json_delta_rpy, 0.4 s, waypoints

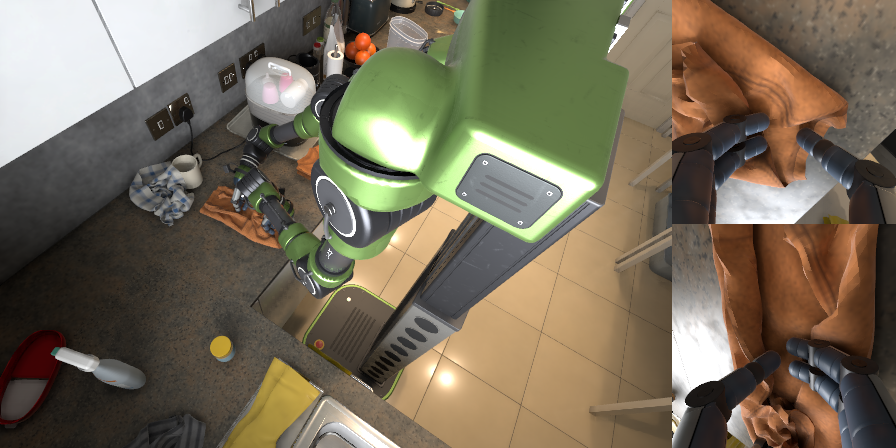R 574 49 932, -8 49 -87, 15 -86 -49, 6, tips 0 -12 145, 12 11 147, -12 11 147. L 410 42 928, 5 2 -100, -89 -45 -5, 24, tips 0 20 145, 12 -21 146, -12 -22 146. Base. Camera 3 482 1903, 23 -49 -84, -84 -54 9

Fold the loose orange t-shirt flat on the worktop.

{"right": {"position": {"x": 0.0, "y": -0.1, "z": -0.3}, "grip": 0.05, "thumb": {"thumb_x": 0.0, "thumb_y": -0.3, "thumb_z": 0.1}, "index": {"index_x": 0.0, "index_y": 0.6, "index_z": 0.0}, "middle": {"middle_x": 0.0, "middle_y": 0.0, "middle_z": 1.0}}, "left": {"position": {"x": 0.3, "y": 0.7, "z": -2.2}, "rotation": {"roll": 0.1, "pitch": 0.1, "yaw": 0.1}, "thumb": {"thumb_x": 0.0, "thumb_y": -5.7, "thumb_z": -1.9}, "index": {"index_x": 0.0, "index_y": 2.1, "index_z": -0.9}, "middle": {"middle_x": 0.0, "middle_y": 2.7, "middle_z": -0.8}}, "base": {"forward": -0.1, "left": -0.2, "turn_left": 0.0}}
